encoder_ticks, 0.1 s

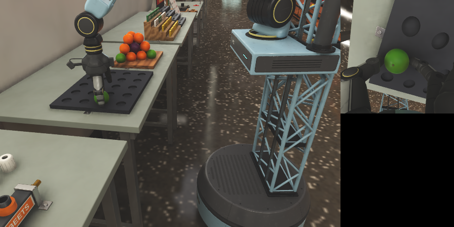R joints -24 45 -15 100 17 37 79, 726 152 866, 0 0 -100, 18 -98 0, 55, tips 0 -41 176, 30 125 157, 0 37 178, -30 124 157. Torso joints 519. Camera 448 1068 1318, 1 -86 -51, -100 0 -2
1779,2557,1881,3189,2244,2470,2946,55,0,-41,176,30,125,157,0,37,178,-30,124,157,519

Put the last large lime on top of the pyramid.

1779,2556,1881,3189,2244,2470,2947,40,0,-37,175,30,121,160,0,31,176,-30,122,159,519
